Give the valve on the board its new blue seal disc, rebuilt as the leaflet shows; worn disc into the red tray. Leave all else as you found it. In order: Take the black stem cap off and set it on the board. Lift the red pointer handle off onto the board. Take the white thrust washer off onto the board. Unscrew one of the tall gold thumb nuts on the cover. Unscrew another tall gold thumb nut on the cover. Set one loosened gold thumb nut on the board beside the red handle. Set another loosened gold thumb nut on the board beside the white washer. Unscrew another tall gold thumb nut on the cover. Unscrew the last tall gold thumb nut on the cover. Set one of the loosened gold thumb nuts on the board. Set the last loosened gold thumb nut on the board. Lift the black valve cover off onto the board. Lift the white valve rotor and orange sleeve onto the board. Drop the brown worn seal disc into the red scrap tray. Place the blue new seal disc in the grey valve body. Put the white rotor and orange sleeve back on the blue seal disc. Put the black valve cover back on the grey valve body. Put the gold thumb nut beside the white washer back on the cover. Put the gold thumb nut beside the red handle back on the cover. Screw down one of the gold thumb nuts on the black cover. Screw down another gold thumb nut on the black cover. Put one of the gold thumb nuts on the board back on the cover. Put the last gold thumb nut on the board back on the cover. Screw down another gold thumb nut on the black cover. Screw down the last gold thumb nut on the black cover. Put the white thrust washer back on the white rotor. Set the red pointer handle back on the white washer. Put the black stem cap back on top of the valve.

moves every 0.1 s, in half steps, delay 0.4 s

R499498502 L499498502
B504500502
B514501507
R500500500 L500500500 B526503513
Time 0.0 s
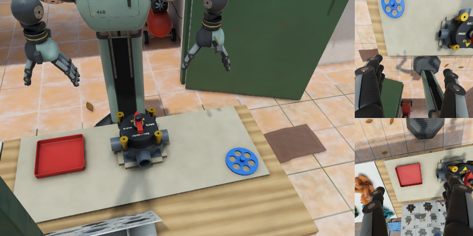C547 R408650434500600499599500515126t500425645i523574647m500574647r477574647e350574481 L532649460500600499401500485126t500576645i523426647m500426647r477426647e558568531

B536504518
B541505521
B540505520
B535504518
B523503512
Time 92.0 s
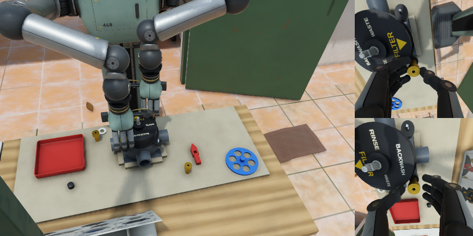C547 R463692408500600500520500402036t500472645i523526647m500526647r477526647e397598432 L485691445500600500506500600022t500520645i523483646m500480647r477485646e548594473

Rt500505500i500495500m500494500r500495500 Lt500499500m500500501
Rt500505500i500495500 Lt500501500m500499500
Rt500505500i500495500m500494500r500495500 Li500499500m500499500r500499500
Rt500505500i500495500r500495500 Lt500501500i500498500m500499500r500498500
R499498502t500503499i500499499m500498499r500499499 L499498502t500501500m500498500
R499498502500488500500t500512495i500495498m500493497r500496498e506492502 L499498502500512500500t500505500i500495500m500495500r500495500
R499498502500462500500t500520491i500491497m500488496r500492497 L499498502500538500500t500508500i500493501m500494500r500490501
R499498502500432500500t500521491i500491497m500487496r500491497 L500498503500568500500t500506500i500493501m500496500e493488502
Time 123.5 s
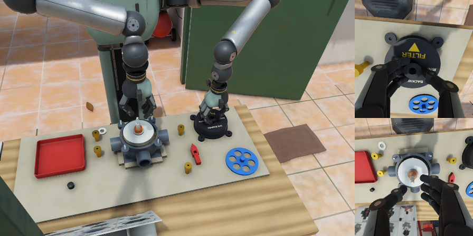C547 R475676426499600500597501524028t500476645i523522646m500522646r477522646e405583439 L547712457500600500597500524035t500524645i523482646m500472647r477482645e586608510

R496508502 L499500502t500496499m500507499
R496516502 Lt500499500m500501500
R496528502 Lt500501500i500499500m500499500r500499500
R496536502 Lt500501500
R496536502 Lt500501500i500498500m500499500r500498500
R499530502 Lt500502500i500498500m500499500r500498500
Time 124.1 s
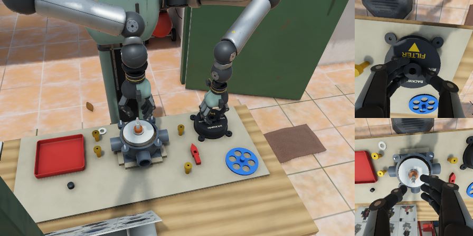C547 R475678426499600500597501524028t500476645i523522646m500522646r477522646e405583439 L547712457500600500597500524035t500525645i523482646m500471647r477482645e586608510

R499522502 Lt500506500i500494500m500495500r500494500
R496510502 Lt500508500i500489501m500491500r500489501
R496504502 Lt500510500i500486501m500487500r500487501
Lm500487500r500489501
Lt500504499m500490499
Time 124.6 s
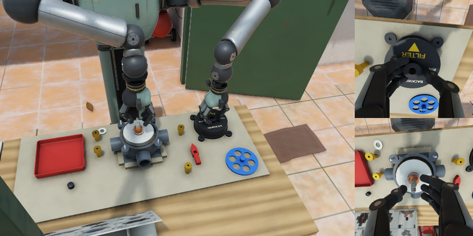C547 R475687426499600500597501524028t500476645i523522646m500522646r477522646e406589437 L547712457500600500597500524039t500527646i523480646m500470647r477480645e586608510

Li500497500
hold
Lm500504500
Rt500513500i500503500m500489501r500502500 Lm500507500r500498500
Lm500508501
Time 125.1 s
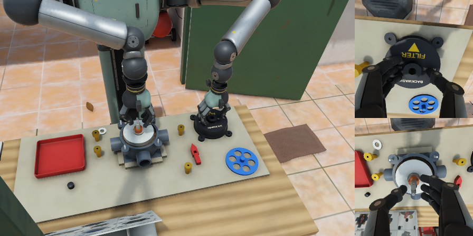C547 R474688426499600500597501524028t500476645i523522646m500522646r477522646e406590436 L547712457500600500597500524062t500536645i523466647m500456646r477466647e586608510

Ri500502500m500488500 Lm500506500r500498500
Rm500492499 Lm500505500
Rt500504499
Rt500506498m500492498
Rt500507497m500489497
Rt500509497m500486496
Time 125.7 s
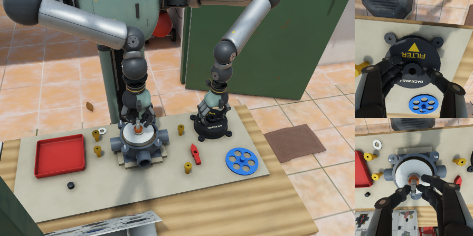C547 R474688426499600500597501524008t500487646i523524647m500512647r477524646e406590436 L547712457500600500597500524056t500536645i523465647m500463646r477465646e586608510

Rt500510496m500484494
Rt500511495m500482492
Rt500512494m500482491
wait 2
R497490503 L499490502t500497500i500503500m500503500r500503500
R497478500 L497480500t500493500i500505500m500507500r500507500
R492464493 L501470493500502500500t500495500m500506500r500510500
R485454484e488472511 L509464481500506500500t500495500i500505500m500505500r500505500
R471454461e478474510 L521468458500514500500t500495500i500505500m500505500r500505500
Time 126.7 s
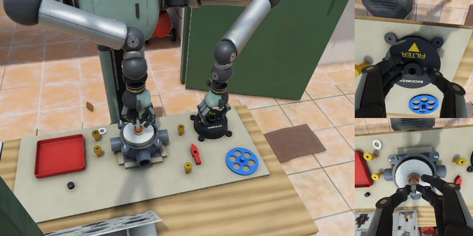C547 R474687426499600500597501524005t500488645i523524647m500510648r477524646e405589436 L547712457500600500597500524053t500536645i523466647m500465646r477465646e586608510

R455462436e471484506 L534476434500520500500t500495500i500505500
R439480412e467494501 L546488415501524498500t500492498i500504499m500504499r500505499
R431492397e471502496 L552496402498530499500t500499500i500501500m500501500r500501500
R428512397e478516491 L556502397498532499500t500496499i500502500m500502500r500502500
R435532408500500500500e488528487 L557506401498530499500t500501501i500500501m500500501r500499501e457518428
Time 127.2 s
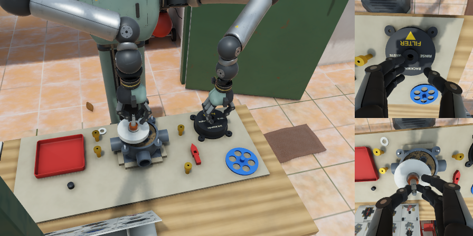C547 R470678420500600499597500524005t500488645i523524647m500510648r477524646e402584438 L550705450500600500599500516039t500530645i523472647m500473646r477473646e585605510

R444560421e496542480 L551508409498528499500e454528428
R453582432e503554476 L544512419498526499500r500499500e446526428
R461594444 L532510440498520499500e454522443
R469592457498502499500e506576476 L520506465498512499500e469522462
R479572476e502566480 L509502487
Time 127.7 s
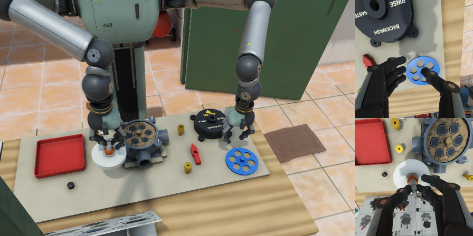C547 R453681393500600500597500524004t500488645i523524647m500510648r477524646e395587437 L565705423500600500599500489033t500526644i523475647m500475647r477476647e576604494

R486552488
R494528498
R499514502
hold
hold
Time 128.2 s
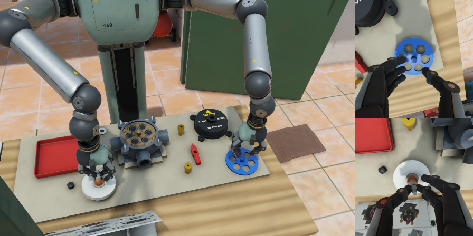C547 R444706381500600500597500523004t500488645i523524647m500510648r477524646e395604430 L572707411500600500597500477034t500527645i523475647m500475647r477475646e567609482

Rt500502500m500496498
Rm500495497
R499500504t500503500m500495498
Rt500502499m500498499
Rt500501499m500499500
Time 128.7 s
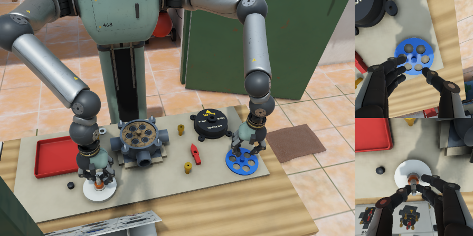C547 R444708380500600500597500523005t500488645i523524647m500510647r477524646e395606430 L572707411500600500597500477034t500527645i523475647m500475647r477475646e567609482

Rt500500499i500501500m500500501r500501500
Rt500500499i500502500m500501500r500502500
Rt500499499
Rt500497499i500504500m500503499r500504500
Rt500491499i500507500m500508499r500507500
R499496502t500488500i500507500m500512499r500508500
R497488500m500511499r500505500
R497478503t500494500i500501500m500507500r500501500
